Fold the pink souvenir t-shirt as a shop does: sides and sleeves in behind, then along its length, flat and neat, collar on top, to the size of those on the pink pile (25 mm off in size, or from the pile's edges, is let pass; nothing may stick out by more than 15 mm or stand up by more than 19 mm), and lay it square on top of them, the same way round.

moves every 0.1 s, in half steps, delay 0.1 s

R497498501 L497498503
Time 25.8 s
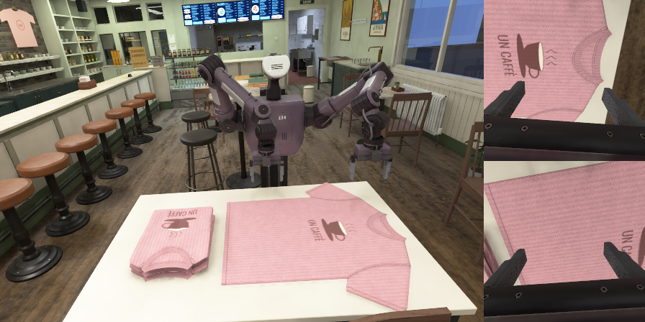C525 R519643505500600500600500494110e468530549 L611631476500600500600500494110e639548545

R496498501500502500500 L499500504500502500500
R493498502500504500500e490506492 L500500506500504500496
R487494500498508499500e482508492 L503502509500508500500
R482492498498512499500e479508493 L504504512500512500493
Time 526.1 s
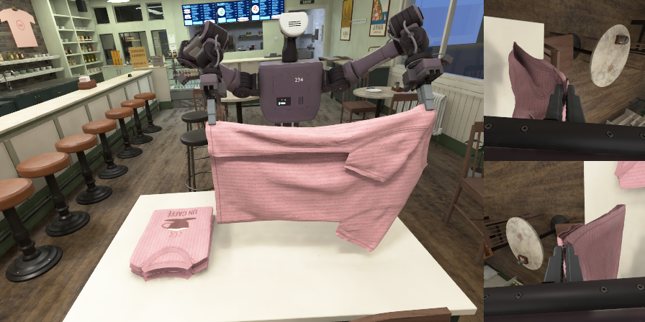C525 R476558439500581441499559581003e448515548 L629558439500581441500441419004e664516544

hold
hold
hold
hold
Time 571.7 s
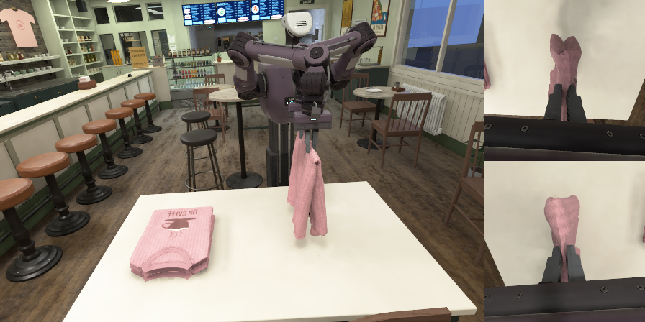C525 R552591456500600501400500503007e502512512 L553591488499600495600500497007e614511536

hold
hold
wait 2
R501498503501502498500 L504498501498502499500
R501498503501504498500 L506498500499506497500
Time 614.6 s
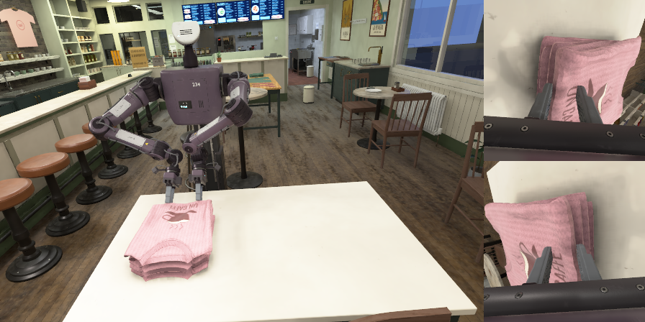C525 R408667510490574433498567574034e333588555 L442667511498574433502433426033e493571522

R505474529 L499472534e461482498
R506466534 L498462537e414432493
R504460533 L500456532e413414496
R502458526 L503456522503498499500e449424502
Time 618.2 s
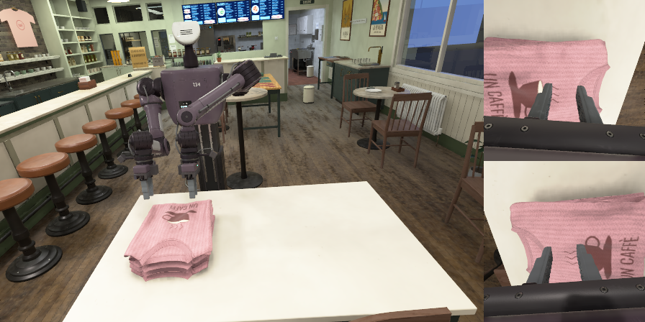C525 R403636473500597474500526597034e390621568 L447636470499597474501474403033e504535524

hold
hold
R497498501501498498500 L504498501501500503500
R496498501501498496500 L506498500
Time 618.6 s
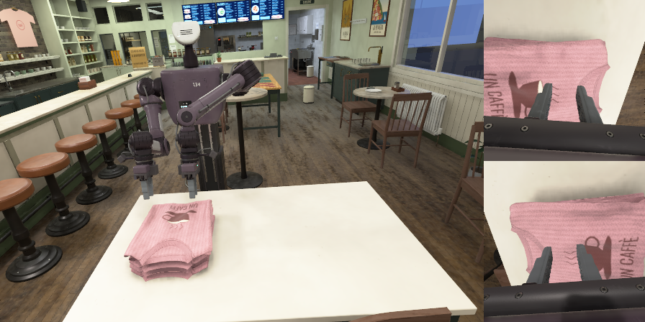C525 R403636473500597474500526597034e390621568 L447636470499597474501474403033e504535524

L506498502501500503500
R499498502e489500496
Re482500498
Re482500496
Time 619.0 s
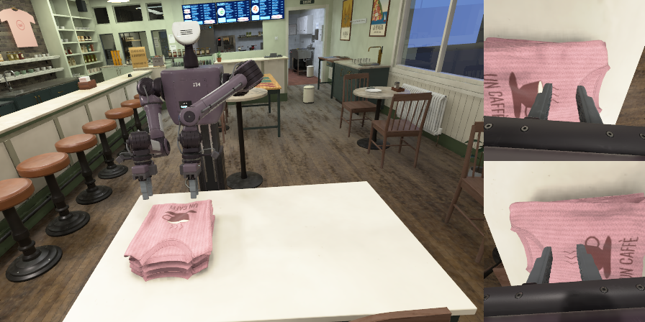C525 R402636473502597475500525597034e390621568 L448636470498597475501475403033e506536524

R496496499501500496505 L502498501501502504506
R491496497501500490500 L511498499501502509500
R493496496501498490500 L513496498501500509500
Re498496493 L508498501501500504500
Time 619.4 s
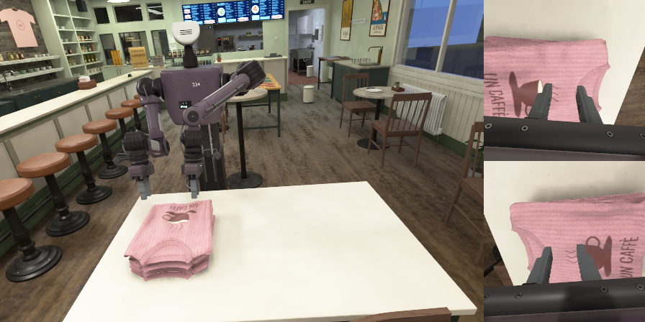C525 R401636472507597476501524597034e390621568 L449636469494597476501476403033e509536524

hold
R495498503501500496507e492498493 L501498503501502504507
R486496498504500489500e508492488 L513496498503502511500
R484496492503498484500e518488483 L523496495503502516500
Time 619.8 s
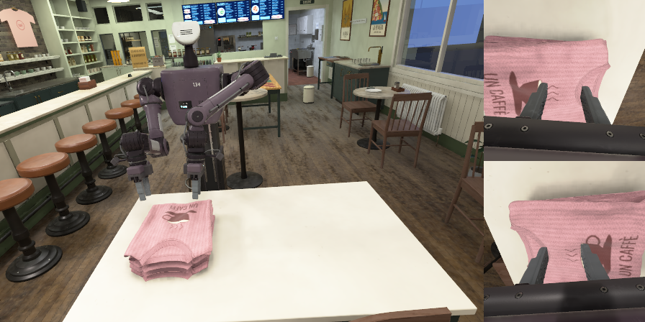C525 R400636472510597477501523597046e390621567 L450635469490597477501477403047e511536525

R493496496501498490500e509490486 L516496497503500511500
Re495496490
R497498503501500498509 L499498502499500502508
R486496498504498489500e506488483 L509496499503502509500
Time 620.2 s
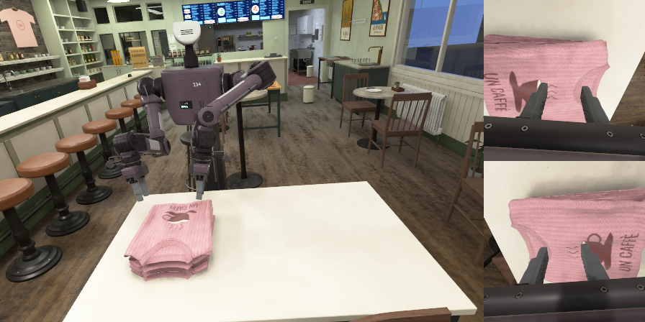C525 R399635471516596478501522598053e391620566 L453635468483596478503478402053e518537526

R480494491504498480500e514478471 L523494495506504519500
R488494492503498484500e508482475 L523494495503502516500
Re499492485
R499498502500500500508 L501498504499500502508
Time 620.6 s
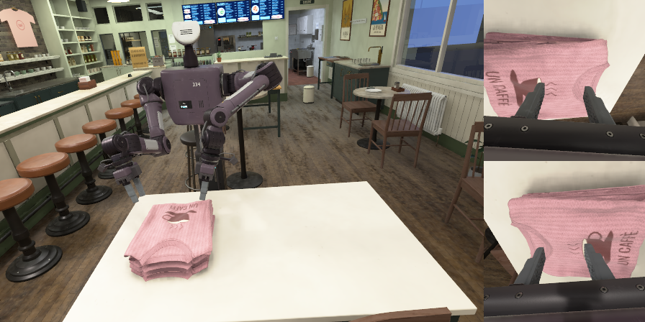C525 R396634469527594481502519598055e393617562 L457634467473595481503481402055e524539529

R487496500502500494500e495490484 L506496502502500507500
R479494493504498482509e504478470 L520494496504502518509
R475492487506496475500 L530492491506504525500
R477490486507496473508 L535492490508504528508
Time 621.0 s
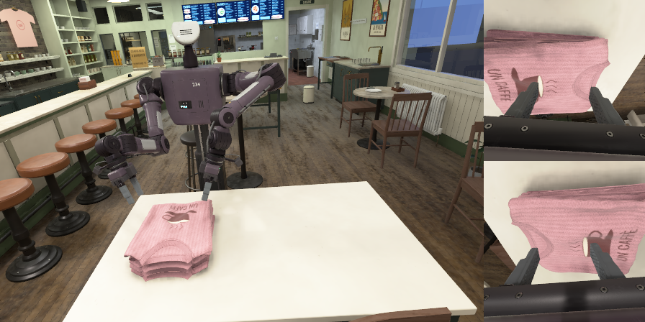C525 R393634468535592484503517599072e392615559 L459634466465592483504484401072e529540531

R477490486507496473500 L535492490508504528500
R474490489507496473508 L534490492506504527509
R472490489507496473500 L532488492506504527500
R472490489507496473509 L532488494506504527508
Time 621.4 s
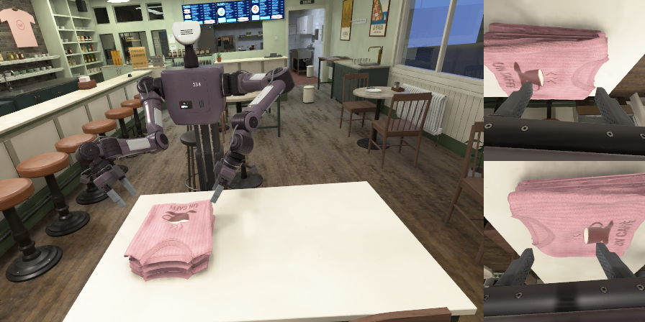C525 R388632464554583490502510599088e394608551 L468632463446583490504490401089e538545535

R472490489506496475500 L532488492506502525500
R472488489508498475500e480452460 L532490492506502525500
R475490487506498477507e479450461 L530490493506504525507
R479490487504498476500e463452465 L529490495507504523500
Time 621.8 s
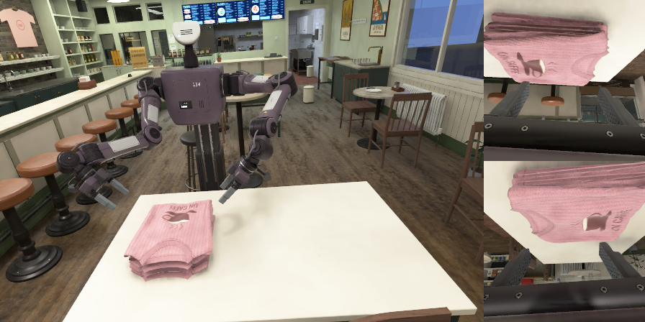C525 R382630461570571496501504600103e390599542 L475630461430571495503496400103e542550538

R478490491505498478504e451460471 L525490495506502521504
R478490495506498483500 L520492496503502518500
R484492499502498488500 L516492497502502513500
R489492501501498492500 L510494501501500509500
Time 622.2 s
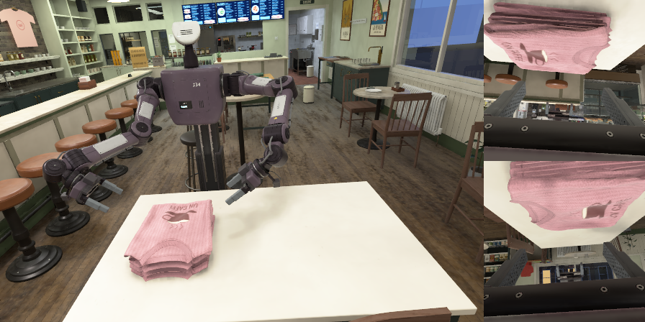C525 R378628458580560500499500600108e382591536 L481628459420560499501499400108e542554538

L504496501501500504500
R499496504501500498500
L499498504
L499498504
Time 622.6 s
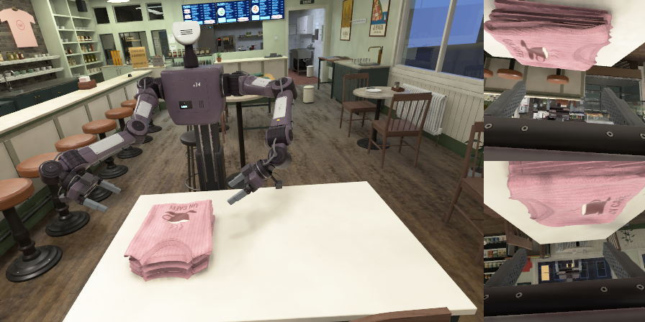C525 R378628458582557501498500600108e379589535 L482628459418558500501500400108e542556538

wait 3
R498500506 L497498503
L495498503
hold
hold
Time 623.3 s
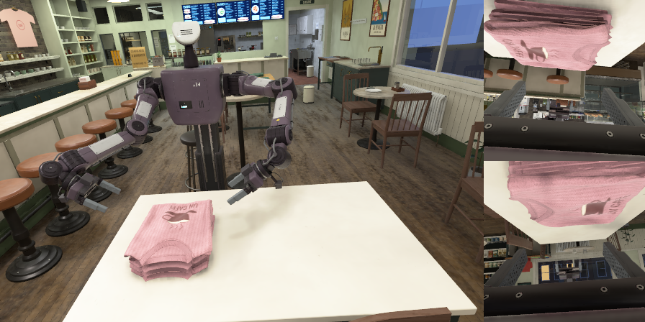C525 R377628458582557501499500600108e379589535 L481628459418558500501500400108e542555538

hold
B503500500
B511498500
B521495500
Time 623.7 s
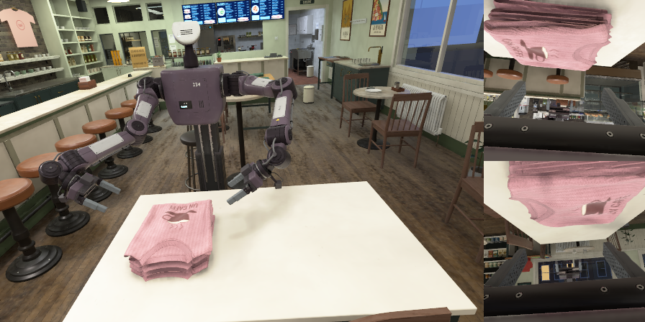C525 R377628457582557501499500600108e379589535 L481628458418558499501500400108e541556537

B529493500
B531493500
B527494500
B519496500
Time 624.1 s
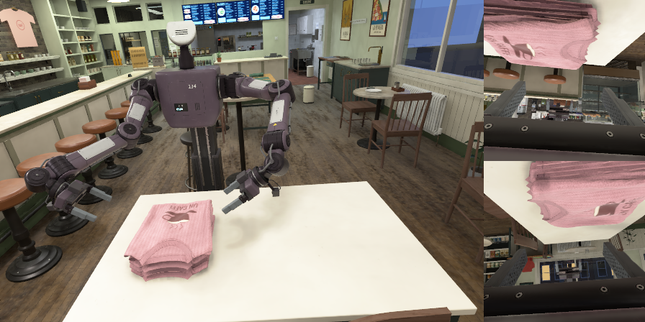C525 R373629444582557501499499600108e375588524 L477629445418558500501501400108e537556526

hold
hold
hold
hold
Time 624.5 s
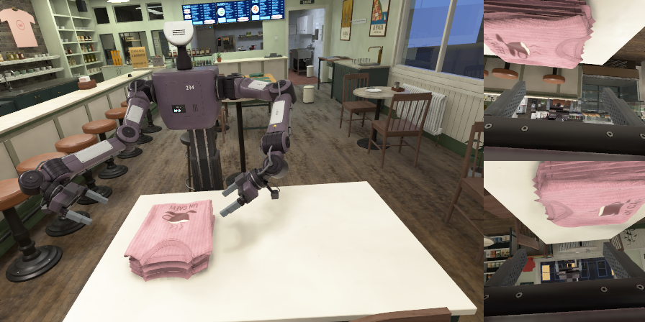C525 R373628442582557501498500600108e375590519 L477628443418558499501500400108e538555522

hold
hold
hold
hold
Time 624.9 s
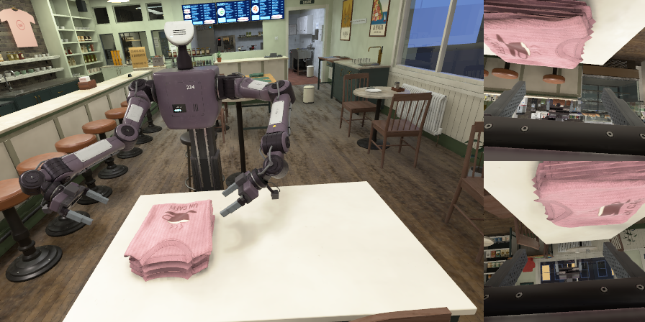C525 R373628441582557501499500600108e374589520 L477628442418558500501500400108e537556522

hold
hold
hold
R499506502e489500496 L497506501e490512492
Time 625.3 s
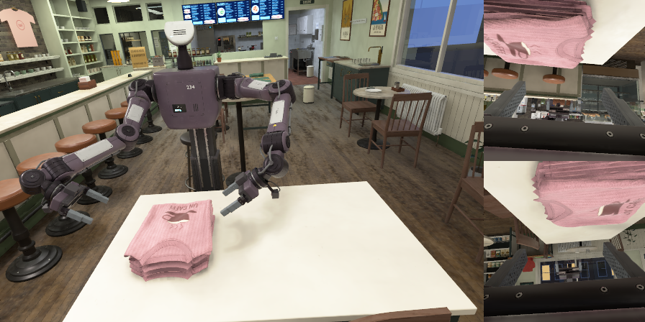C525 R373628442582557501498500600108e375589520 L477628443418558499501500400108e537555522

R497518501e489512496 L497518501e490522492
R499530504e491526497 L497530503e492536493
R501538504e490534499 L499540504e492544493
R500550506e488538498 L501550504e490550492
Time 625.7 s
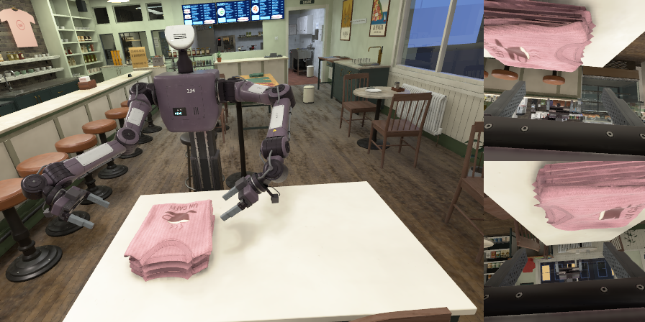C525 R373633442582557501498500600108e374593519 L477633443418558500501500400108e537559522

R498550506e488536498 L499546504e488550492
R499540504e488534498 L497540503e490546492
R499536502e491534497 L497538503e492544493
R499538504e491536497 L499538504e492544493
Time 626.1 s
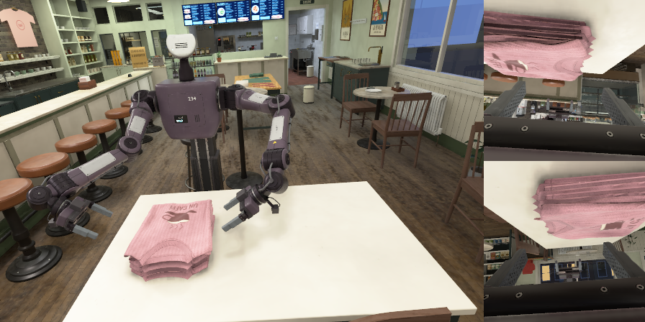C525 R373644442582557501498500600108e374602520 L477644443418558500501500400108e537569521

R501536504e491536497 L499536502e492544493
R501540504e490536499 L499540502e492546493
R499542504e490536499 L499540504e492546493
R499538504e491536497 L499538504e492546493
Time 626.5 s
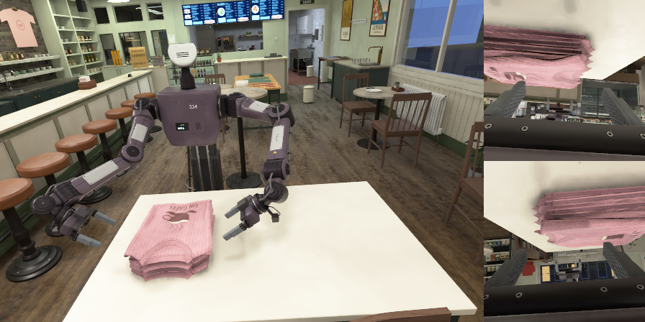C525 R373653442582557501498500600108e374611520 L477653443418558499501500400108e536579521

R499538504e492536497 L499538504e492544493
R501540504e491536497 L499540502e492544493
R501536504e492536497 L499536504e492544493
R499528504e492534497 L499528504e493540496
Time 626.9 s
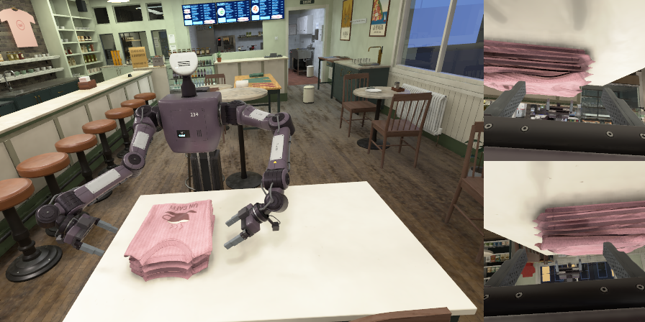C525 R373662442582557501498500600108e374620520 L477662443418558500501500400108e536588521

R499516504e493522496 L499516504e495528496
hold
hold
hold
